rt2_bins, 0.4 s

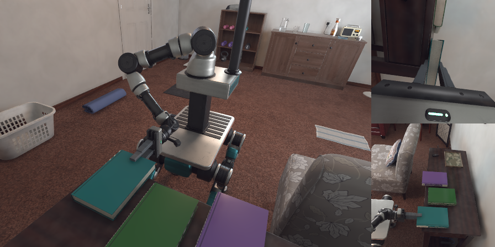R 523 -49 720, 100 -1 -2, 2 0 100, 32. Camera 996 338 1267, -79 -32 -53, -41 91 6

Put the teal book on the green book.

0 135 161 164 128 128 128 255
